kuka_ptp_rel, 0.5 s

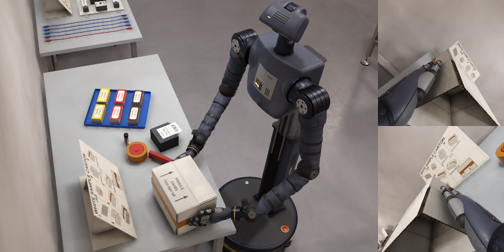R joints -1 14 -33 73 1 19 105, 491 -24 113, 35 94 -4, 93 -35 -11, 30, tips 56 104 74, 27 144 97, 5 155 101, -17 145 97, -40 122 86. L joints -3 16 -8 69 131 -39 -31, 497 152 112, 28 -96 -3, -95 -28 12, 30, tips 55 -104 74, 27 -144 96, 4 -154 100, -18 -145 97, -40 -122 85. Torso joints 869. Base. Camera 1086 1012 1648, -36 -60 -71, -87 49 2

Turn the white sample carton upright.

R: PTP_REL {A1 0.09, A2 -0.58, A3 -0.01, A4 -0.39, A5 -0.06, A6 -0.03, A7 -0.40}
R: GRIP(28.9)
R: SET_index({index_x -0.8, index_y 0.5, index_z -0.7})
L: PTP_REL {A1 -0.01, A2 -0.29, A3 -0.11, A4 0.07, A5 -0.16, A6 0.22, A7 -0.08}
L: GRIP(29.7)
L: SET_ring({ring_x 0.0, ring_y -0.6, ring_z -1.8})
